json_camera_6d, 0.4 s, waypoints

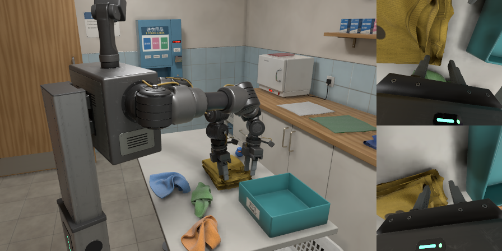R 281 207 1353, -8 97 23, 30 24 -92, 46. L 158 221 1318, 16 95 28, 29 23 -93, 46. Base. Camera 1533, -2 -94 -34
{"right": {"position": [0.281, 0.207, 1.353], "rotation": [0.950, 0.000, 0.312, 0.303, 0.244, -0.921], "gripper": 0.046}, "left": {"position": [0.158, 0.221, 1.318], "rotation": [0.943, -0.235, 0.236, 0.289, 0.228, -0.930], "gripper": 0.046}, "base": [0.000, 0.000, 0.000]}

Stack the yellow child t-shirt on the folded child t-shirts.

{"right": {"position": [0.285, 0.197, 1.340], "rotation": [0.952, 0.002, 0.305, 0.300, 0.187, -0.936], "gripper": 0.046}, "left": {"position": [0.159, 0.212, 1.304], "rotation": [0.942, -0.236, 0.240, 0.287, 0.190, -0.939], "gripper": 0.046}, "base": [0.000, 0.000, 0.000]}
